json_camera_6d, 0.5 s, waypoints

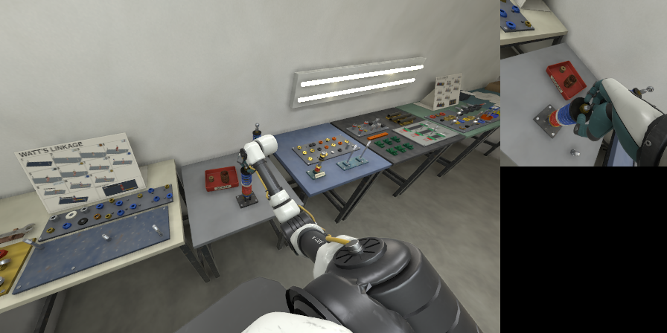R -18 16 803, 1 73 69, -62 -53 58, 15, tips 17 26 106, 17 68 108, 7 44 74, -10 40 65, -22 39 59. Base. Head -32 43. Camera 806, 0 -73 -68
{"arm": {"position": [-0.018, 0.016, 0.803], "rotation": [-0.786, 0.433, -0.442, -0.619, -0.534, 0.576], "gripper": 0.015, "thumb": [0.017, 0.026, 0.106], "index": [0.017, 0.068, 0.108], "middle": [0.007, 0.044, 0.074], "ring": [-0.010, 0.040, 0.065], "little": [-0.022, 0.039, 0.059]}, "base": [0.000, 0.000, 0.000], "head": [-0.560, 0.749]}

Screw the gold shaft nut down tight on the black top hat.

{"arm": {"position": [-0.019, 0.016, 0.804], "rotation": [0.111, 0.676, -0.729, -0.994, 0.078, -0.080], "gripper": 0.015, "thumb": [0.017, 0.025, 0.106], "index": [0.017, 0.069, 0.107], "middle": [0.007, 0.044, 0.074], "ring": [-0.010, 0.040, 0.066], "little": [-0.021, 0.040, 0.059]}, "base": [0.000, 0.000, 0.000], "head": [-0.558, 0.749]}
